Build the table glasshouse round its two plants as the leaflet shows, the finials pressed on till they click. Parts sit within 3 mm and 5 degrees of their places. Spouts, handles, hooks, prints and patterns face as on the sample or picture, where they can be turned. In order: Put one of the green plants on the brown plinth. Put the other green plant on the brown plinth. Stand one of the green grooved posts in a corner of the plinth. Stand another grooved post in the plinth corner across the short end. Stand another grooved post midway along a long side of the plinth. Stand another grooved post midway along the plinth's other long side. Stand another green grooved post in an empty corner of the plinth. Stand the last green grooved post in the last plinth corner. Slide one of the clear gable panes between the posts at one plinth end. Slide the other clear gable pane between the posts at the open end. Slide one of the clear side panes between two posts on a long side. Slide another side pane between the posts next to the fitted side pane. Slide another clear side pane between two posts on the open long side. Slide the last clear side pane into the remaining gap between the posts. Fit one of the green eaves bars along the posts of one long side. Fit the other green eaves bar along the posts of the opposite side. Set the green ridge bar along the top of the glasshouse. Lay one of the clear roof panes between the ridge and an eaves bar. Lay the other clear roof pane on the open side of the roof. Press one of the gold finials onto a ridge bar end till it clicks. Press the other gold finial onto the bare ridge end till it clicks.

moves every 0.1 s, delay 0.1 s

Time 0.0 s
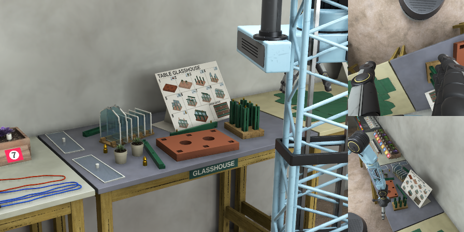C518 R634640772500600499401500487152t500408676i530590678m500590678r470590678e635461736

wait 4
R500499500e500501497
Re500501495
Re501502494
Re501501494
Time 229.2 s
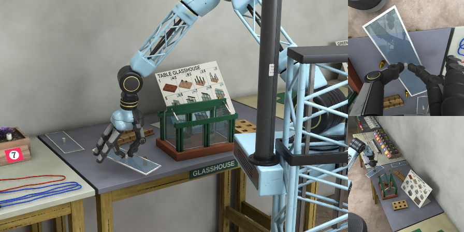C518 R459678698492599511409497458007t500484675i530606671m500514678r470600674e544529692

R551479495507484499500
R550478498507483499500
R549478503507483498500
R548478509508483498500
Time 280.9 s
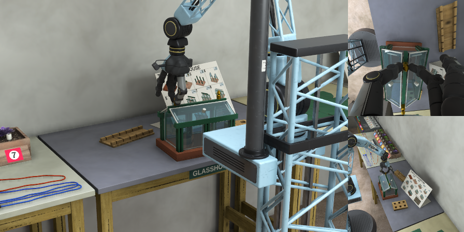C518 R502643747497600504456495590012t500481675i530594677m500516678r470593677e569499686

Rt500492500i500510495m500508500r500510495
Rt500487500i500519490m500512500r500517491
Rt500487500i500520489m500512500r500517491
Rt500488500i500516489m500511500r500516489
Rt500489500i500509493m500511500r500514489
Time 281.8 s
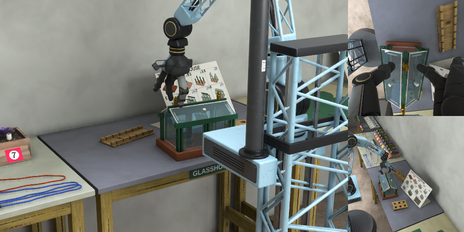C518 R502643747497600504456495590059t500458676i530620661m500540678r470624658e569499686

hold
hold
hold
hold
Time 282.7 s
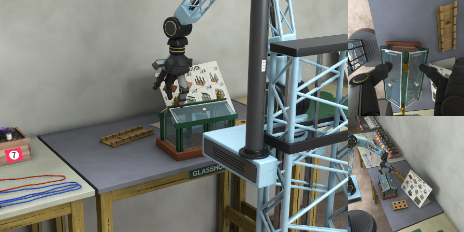C518 R502642747497600504456495590069t500452676i530623659m500545678r470625657e569499685

R507467493
R513460488
R517457484
R517458483
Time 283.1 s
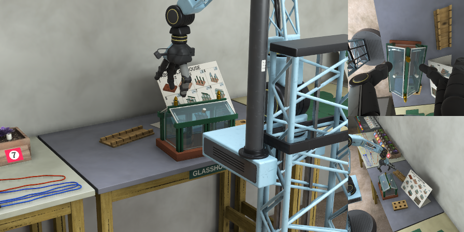C518 R505630745497600505456494590069t500452676i530623659m500545678r470625657e577497675

R515464485
R512471488
R509481492
R505489495
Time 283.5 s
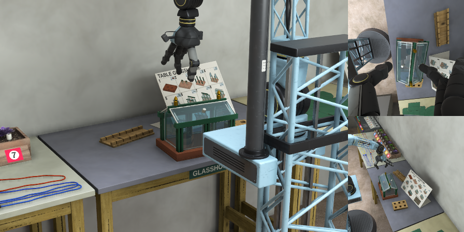C518 R511614738496600505457494590069t500452676i530623659m500545678r470625657e587496661

R502495498
hold
hold
hold
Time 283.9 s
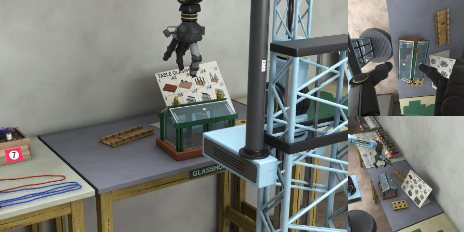C518 R512611737497600504457495590069t500452676i530623659m500545678r470625657e589496658

hold
hold
hold
hold
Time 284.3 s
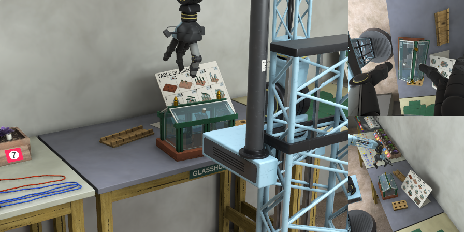C518 R512611737497600504457495590069t500452676i530623659m500545678r470625657e589496658

hold
hold
hold
hold
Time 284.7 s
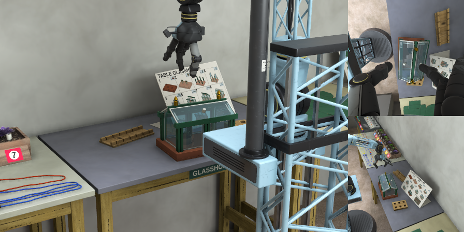C518 R512611737497600504457495590069t500452676i530623659m500545678r470625657e589496658

done
